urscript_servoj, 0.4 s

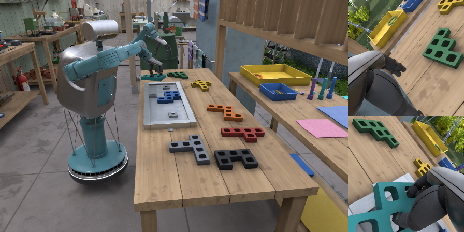R joints 129 19 -91 107 82 -65 52, 519 44 937, 0 0 -100, 75 66 1, 15, tips 15 27 124, 16 70 125, 6 44 63. L joints 143 99 -82 123 88 -97 31, 418 460 991, 0 0 -100, -98 -17 0, 96, tips 15 12 123, 21 -106 124, 4 -106 125. Torso joints 122. Base. Camera 1051 -1337 1380, -26 86 -44, 96 29 -1
servoj([2.2552, 0.3382, -1.5883, 1.8611, 1.4270, -1.1332, 0.9091]) # right
rq_move(215) # right
set_thumb([0.015, 0.027, 0.124]) # right
set_index([0.016, 0.070, 0.125]) # right
set_middle([0.006, 0.044, 0.063]) # right
servoj([2.4999, 1.7327, -1.4361, 2.1488, 1.5346, -1.6971, 0.5471]) # left
rq_move(0) # left
set_thumb([0.015, 0.012, 0.123]) # left
set_index([0.021, -0.106, 0.124]) # left
set_middle([0.004, -0.106, 0.125]) # left
set_torso([0.122])
set_base([0.000, 0.000, 0.0000])

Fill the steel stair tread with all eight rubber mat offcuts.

servoj([2.2931, 0.5709, -1.6387, 1.9252, 1.4130, -1.1924, 0.9652]) # right
rq_move(254) # right
set_thumb([0.016, 0.046, 0.118]) # right
set_index([0.018, 0.050, 0.119]) # right
set_middle([0.006, 0.045, 0.063]) # right
servoj([2.5067, 1.7291, -1.4267, 2.1450, 1.5397, -1.7081, 0.5462]) # left
set_torso([0.119])
